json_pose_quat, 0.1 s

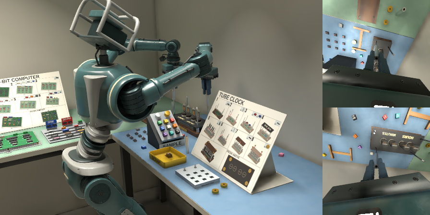R 543 29 1009, 5 2 -100, -36 93 0, 12. L 476 234 1009, -1 6 -100, 100 -1 -1, 13. Base. Camera -531 -1579 1512, 44 85 -28, 88 -47 -5
{"right": {"position": [0.543, 0.029, 1.009], "rotation": [0.025, -0.184, 0.983, 0.006], "gripper": 0.012}, "left": {"position": [0.476, 0.234, 1.009], "rotation": [0.022, -0.710, -0.704, -0.017], "gripper": 0.013}, "base": [0.000, 0.000, 0.000]}

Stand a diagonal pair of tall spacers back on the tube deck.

{"right": {"position": [0.542, 0.029, 1.003], "rotation": [0.022, -0.185, 0.983, 0.005], "gripper": 0.008}, "left": {"position": [0.477, 0.233, 1.004], "rotation": [0.021, -0.710, -0.704, -0.016], "gripper": 0.008}}
